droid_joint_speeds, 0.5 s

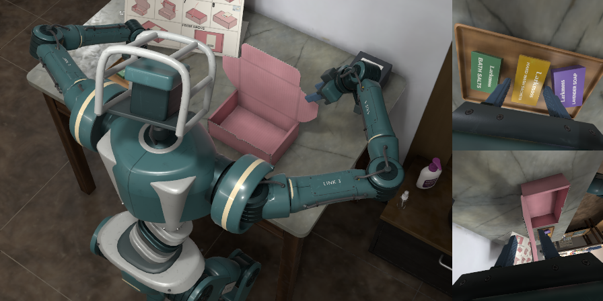R joints 90 51 -84 90 -59 70 -52, 511 -156 239, 3 63 -77, -100 5 0, 44. L joints 91 71 -116 93 89 -66 17, 425 435 28, -1 0 -100, -7 -100 0, 67. Torso joints 351. Base. Camera -570 -594 1569, 48 33 -82, 55 -83 -1

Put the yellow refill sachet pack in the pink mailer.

[0.00, -0.01, 0.00, -0.01, 0.01, 0.01, 0.00, 0.60, -0.03, -0.01, 0.00, -0.01, 0.00, 0.03, 0.00, 0.49, 0.000, 0.000, 0.000, 0.000]
